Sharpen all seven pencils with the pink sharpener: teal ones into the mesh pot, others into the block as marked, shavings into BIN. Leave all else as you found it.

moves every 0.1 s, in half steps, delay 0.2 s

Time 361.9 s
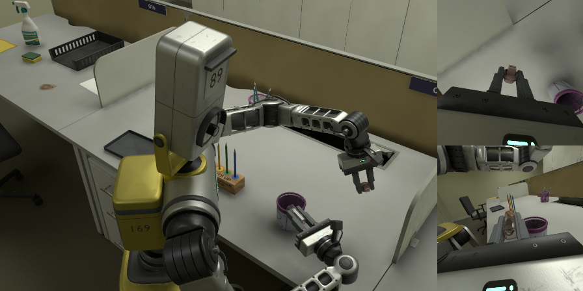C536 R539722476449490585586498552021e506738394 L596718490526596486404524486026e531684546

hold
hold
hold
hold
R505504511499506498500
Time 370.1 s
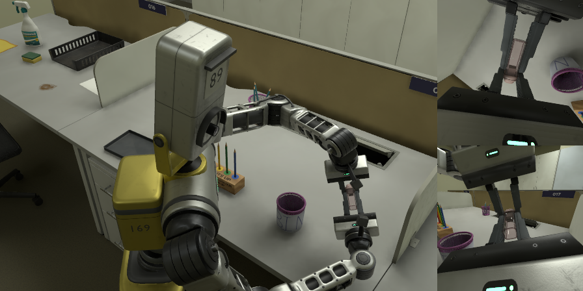C536 R583716485508480598596474486021e512734406 L585718489528594518404526514026e535679542

R502500503502498499521
hold
hold
R498498501
hold
hold
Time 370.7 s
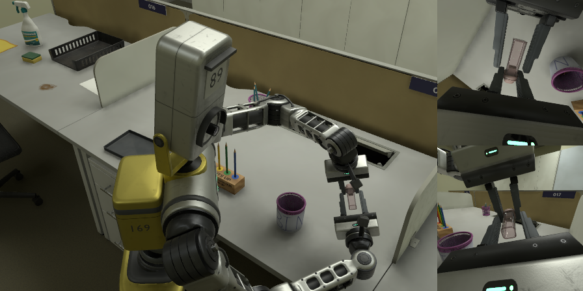C536 R584716485508479598596473487042e512734406 L585718489528595517404525514026e535679542

hold
R498502487
R497506471
R497512451
R496516435 L500500503500498500500
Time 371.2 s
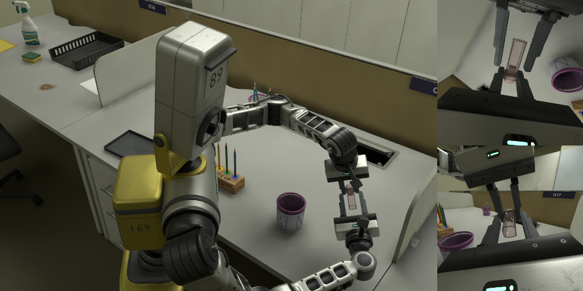C536 R583716483507479598595473487042e512734406 L585718489528595517404525514026e535679542

R498518431499502498500 L493504515494488499500
R502520437497504500500 L483510531486476500500
R505516452497502500500 L468518559474454501500
R506514467496502498500 L455524583465434503500
R504508485 L449526597462424502500
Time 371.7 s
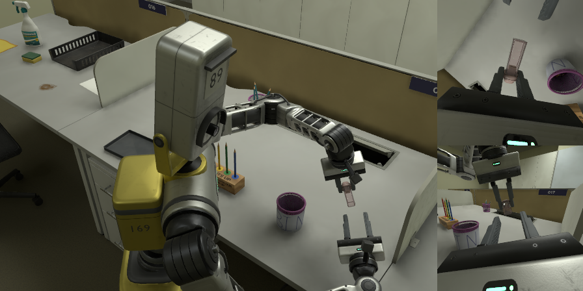C536 R583721466509480598595473486042e508737396 L582720494526596514403526499026e532681546

L446526601463418504500
R500500500 L446528601467414509500
L446528601470412509500
L448526603472410510500
L448526603475410513500
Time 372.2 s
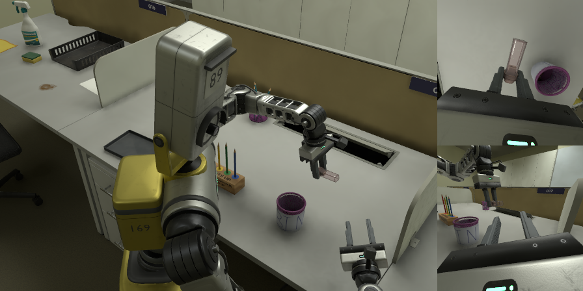C536 R584722463510482598595472485042e508737394 L567727521518598497434510425026e507685568

L449526604479410515500
L449526604482410515500
L449526604483410514500
L447526606486410515500
L447526606489410515500
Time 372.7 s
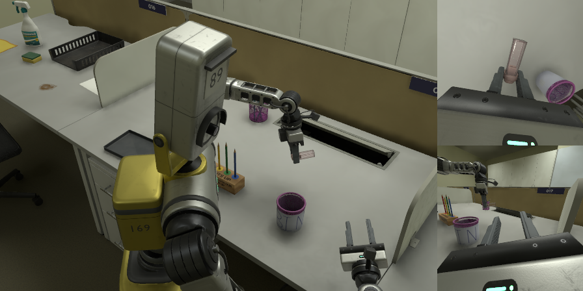C536 R584722463510482598595472485042e508737394 L553734550513598488516486402026e479675578

L447528606492410516500
L448528607494410516500
L448526607494410516500
L448526607496412515500e484494499
L448528607500414514500
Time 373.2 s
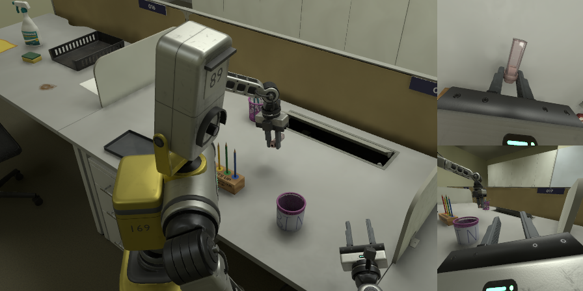C536 R584722463510482598595472485042e508737394 L538742580509599488587486452026e465664579

L448526607502414513500
L447526606504416512500
L453526597504424509500
L461526581504436509500
L474528553505458507500
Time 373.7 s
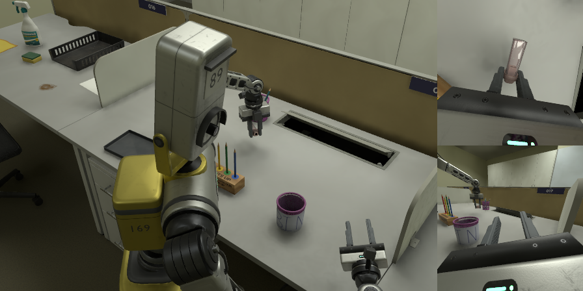C536 R584722463510482598595472485042e508737394 L523749609504600493595498533026e464664578

L487534526504480502500
L497538510
L500538500500500500500
L499528498
L500516500500500500500
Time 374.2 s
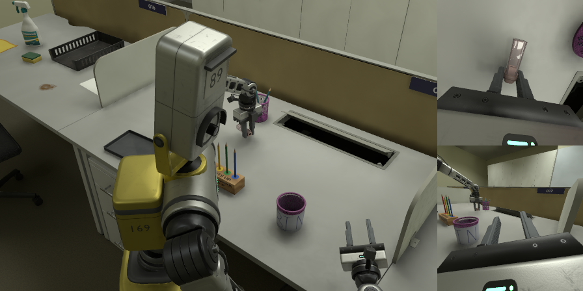C536 R584722463510482598595472485042e508737394 L518758620502600497582500557026e468669579

L500508500
L502506499500500500524
hold
hold
hold
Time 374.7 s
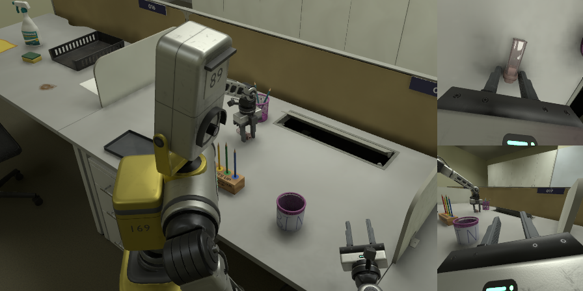C536 R584722463510482598595472485042e508737394 L518762620503600497582500557049e470671579

L499500498
L499490498
L500474500
L500452500
L498434497
L488430486
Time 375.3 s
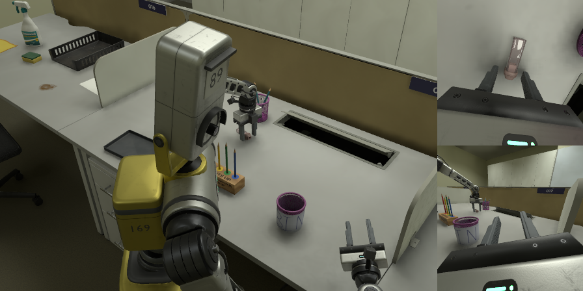C536 R584722463510482598595472485042e508737394 L518758619502600497582500557050e469670579

L478432476
L467438464e446448486
L460446457e443450481
L466458463
L477472474
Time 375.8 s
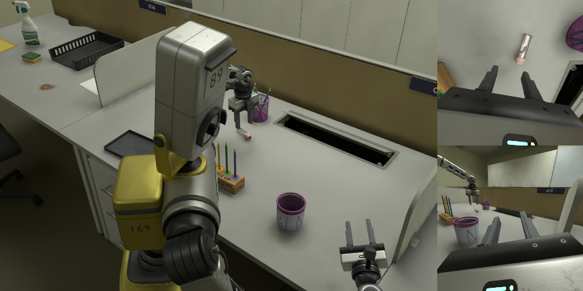C536 R584722463510482598595472485042e508737394 L512740613502600497582500557050e458657577

L489488488
hold
hold
hold
hold
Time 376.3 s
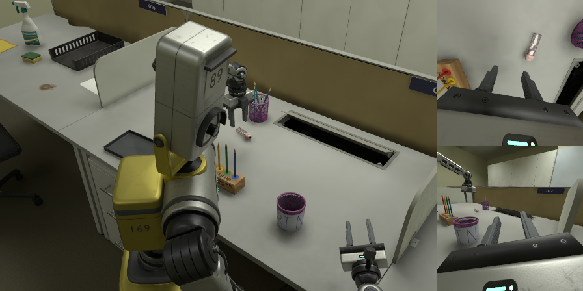C536 R584722463510482598595472485042e508737394 L508735608502600497582500557050e451651574

hold
hold
hold
hold
hold
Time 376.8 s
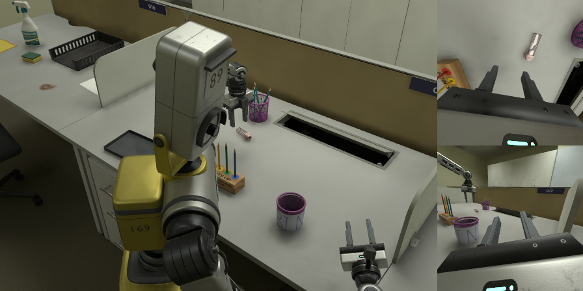C536 R584722463510482598595472485042e508737394 L508735608502600497582500557050e451651574

done
